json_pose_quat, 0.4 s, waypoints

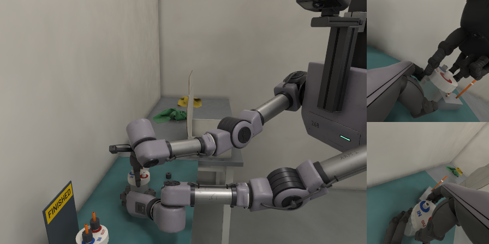R 666 -188 115, 1 0 -100, -10 -99 0, 68, tips 15 4 125, 24 86 125, 5 87 125, -12 43 56, -28 40 51. L 659 -182 59, -20 -93 -30, -97 23 -4, 56, tips 15 -17 124, 24 -88 127, 5 -88 125, -14 -86 122, -35 -82 111. Base. Camera 732 624 594, -25 -91 -33, -96 27 0
{"right": {"position": [0.666, -0.188, 0.115], "rotation": [0.002, 0.999, -0.051, 0.007], "gripper": 0.068, "thumb": [0.015, 0.004, 0.125], "index": [0.024, 0.086, 0.125], "middle": [0.005, 0.087, 0.125], "ring": [-0.012, 0.043, 0.056], "little": [-0.028, 0.040, 0.051]}, "left": {"position": [0.659, -0.182, 0.059], "rotation": [0.452, 0.492, -0.639, 0.382], "gripper": 0.056, "thumb": [0.015, -0.017, 0.124], "index": [0.024, -0.088, 0.127], "middle": [0.005, -0.088, 0.125], "ring": [-0.014, -0.086, 0.122], "little": [-0.035, -0.082, 0.111]}, "base": [0.000, 0.000, 0.000]}

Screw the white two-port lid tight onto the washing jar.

{"right": {"position": [0.664, -0.185, 0.114], "rotation": [-0.004, 0.998, 0.061, 0.005], "gripper": 0.071, "thumb": [0.014, 0.001, 0.125], "middle": [0.005, 0.089, 0.124], "ring": [-0.012, 0.042, 0.056], "little": [-0.027, 0.040, 0.051]}, "left": {"position": [0.657, -0.182, 0.054], "rotation": [0.451, 0.493, -0.640, 0.379], "gripper": 0.041, "thumb": [0.018, -0.071, 0.098], "index": [0.027, -0.066, 0.126], "middle": [0.005, -0.059, 0.118], "ring": [-0.015, -0.077, 0.121], "little": [-0.036, -0.086, 0.109]}}
